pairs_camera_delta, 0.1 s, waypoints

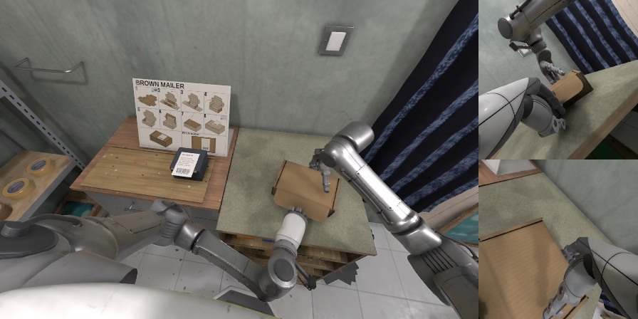R 290 73 715, 1 88 47, -2 -47 88, 104, tips 9 -9 133, 25 115 134, 7 113 135, -12 113 132. L 197 212 666, 25 12 96, -35 94 -3, 9, tips 16 -37 134, 25 -62 135, 7 -62 134, -11 -64 131. Base. Head 15 50. Camera 1539, 0 -64 -77

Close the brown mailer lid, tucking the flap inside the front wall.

R: position x=-1 y=-7 z=-2 rotation rx=-7.5 ry=+0.0 rz=+0.0 thumb thumb_x=+0 thumb_y=-1 thumb_z=+0 index index_x=+0 index_y=-3 index_z=+1 middle middle_x=+0 middle_y=+0 middle_z=+0 ring ring_x=+0 ring_y=+0 ring_z=+0 | L: position x=+3 y=-6 z=+4 rotation rx=+0.0 ry=+0.1 rz=+0.1 grip=+1 thumb thumb_x=+0 thumb_y=-1 thumb_z=+0 index index_x=+0 index_y=-1 index_z=+0 middle middle_x=+0 middle_y=-1 middle_z=+1 ring ring_x=+0 ring_y=+1 ring_z=+0 | base forward=+0 left=+0 turn_left=+0.0 | head pan=-0.4 tilt=-0.1
